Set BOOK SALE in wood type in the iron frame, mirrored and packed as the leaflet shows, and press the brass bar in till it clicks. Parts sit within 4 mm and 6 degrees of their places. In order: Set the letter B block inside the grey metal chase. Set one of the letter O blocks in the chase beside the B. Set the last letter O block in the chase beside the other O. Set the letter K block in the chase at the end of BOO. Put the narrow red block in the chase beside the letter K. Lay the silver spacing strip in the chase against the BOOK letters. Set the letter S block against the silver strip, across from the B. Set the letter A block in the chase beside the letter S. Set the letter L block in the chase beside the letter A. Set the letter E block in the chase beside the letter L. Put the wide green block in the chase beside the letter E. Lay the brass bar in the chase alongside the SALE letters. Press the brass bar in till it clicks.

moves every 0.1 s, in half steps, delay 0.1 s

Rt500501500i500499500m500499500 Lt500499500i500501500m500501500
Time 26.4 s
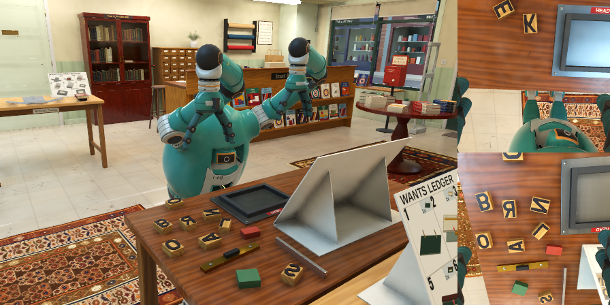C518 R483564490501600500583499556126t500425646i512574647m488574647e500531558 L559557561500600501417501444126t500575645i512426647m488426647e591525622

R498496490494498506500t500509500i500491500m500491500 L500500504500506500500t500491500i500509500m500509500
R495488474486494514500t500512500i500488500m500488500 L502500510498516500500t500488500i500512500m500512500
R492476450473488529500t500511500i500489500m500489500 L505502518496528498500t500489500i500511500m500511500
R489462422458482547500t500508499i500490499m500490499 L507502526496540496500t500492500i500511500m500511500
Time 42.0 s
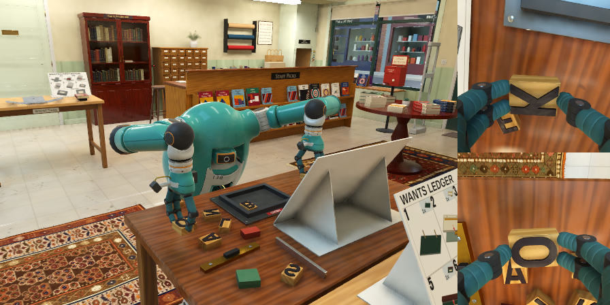C518 R472608457500600498435502576045t500469645i512532647m488531647e417569507 L573607543500600500434500575045t500532645i512469646m488469646e605556610

R583502585498504496500
R583502585
R585500585500502498500
R583500585498504498500
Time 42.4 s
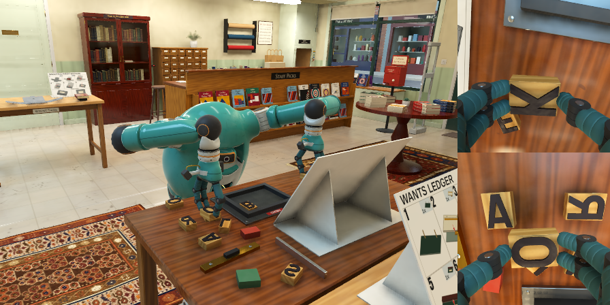C518 R486608473502600495437505577045t500469645i512532647m488531647e420569506 L573607543500600499434500575045t500532645i512469646m488469646e605556610

R583500585498504496500
R583500587
R581500587498502498500
R581504585498504498500
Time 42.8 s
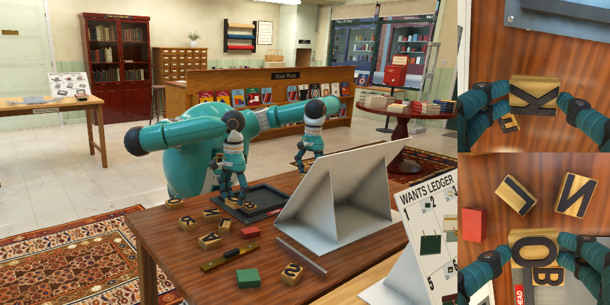C518 R504608492504600494439507579045t500469645i512532647m488531647e431569504 L573607543500600500434500575045t500532645i512469646m488469646e605556610

R579506581498504498500e574494498
R558516560
R533524535500500498500
R512520514500500498500
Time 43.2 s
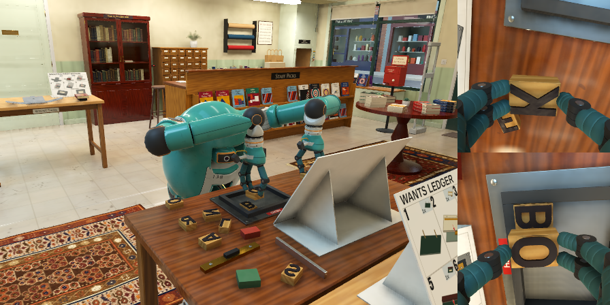C518 R521610511505600491441510580045t500469645i512532647m488531647e446569503 L573607543500600499434501575045t500532645i512469646m488469646e604556610

hold
R500500500
R500500500
R500502500
R500512496502498500500
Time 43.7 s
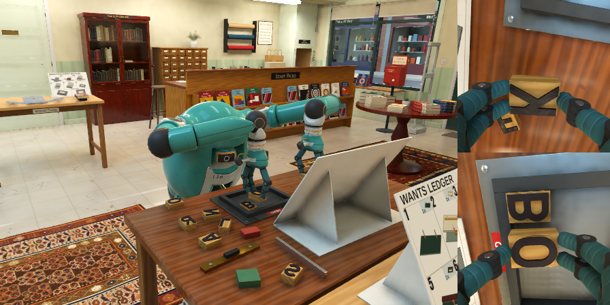C518 R523613513506599491441510580045t500469645i512532647m488531647e448570503 L573607543500600499434500575045t500532645i512469646m488469646e605556610

R502522494
R502526496502498502500
R500524498
R498520496500500500500
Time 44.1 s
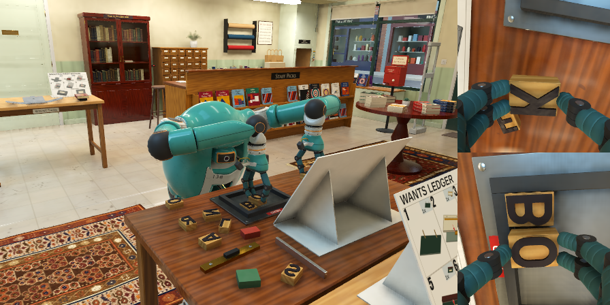C518 R523616512505600493440509579045t500469645i512532647m488531647e448572503 L573607543500600499434500575045t500532645i512469646m488469646e605556610

R498514496
R498508496
R498504496
R496502496
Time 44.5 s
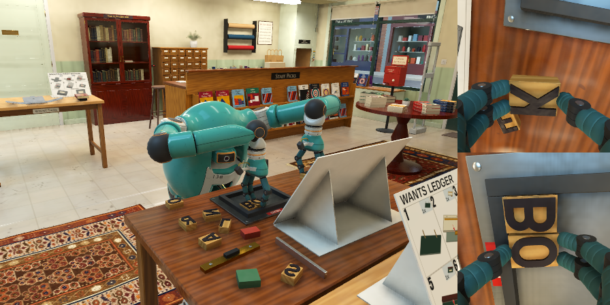C518 R523619512505600493440509579045t500469645i512532647m488531647e447574503 L573607543500600499434500575045t500532645i512469646m488469646e605556610

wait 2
R500502498t500513497i500489498m500489498
R502502498t500504499i500496499m500496499
R502500498t500499500i500501500m500501500
R502498496t500498500i500502500m500502500
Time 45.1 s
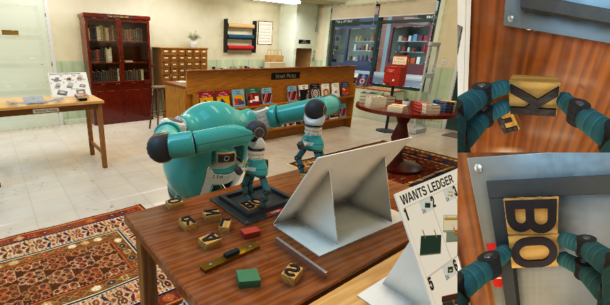C518 R523619511505600493440509579046t500469645i512532647m488532647e447574503 L573607543500600499434500575045t500532645i512469646m488469646e605556610

R502494498t500497500i500503500m500503500
R502490498t500496500i500503500m500503500
R500484500t500489500i500509500m500509500
R498476502
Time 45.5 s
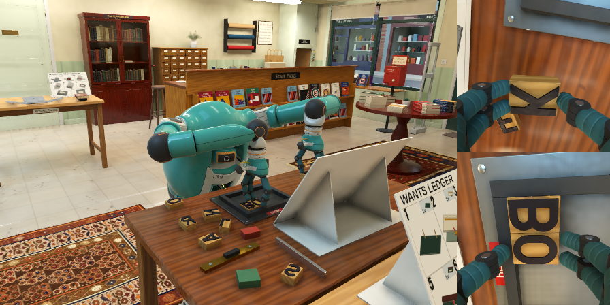C518 R523619511505600493440509579051t500466645i512535647m488535647e447573503 L573607543500600499434500575045t500532645i512469646m488469646e605556610

R494464502
R484456501500494500500
R446464506500468502500
R408476509500440504500
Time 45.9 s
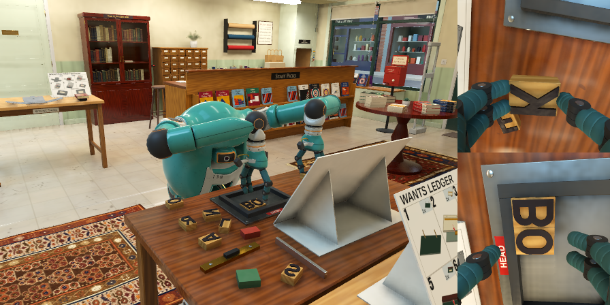C518 R522612511505600493439509579068t500457645i512543647m488542647e446570503 L573607543500600499434500575045t500532645i512469646m488469646e605556610

R386488510502428506500
R384496510502426506500
R386500512502424506500
R384500512502424506500
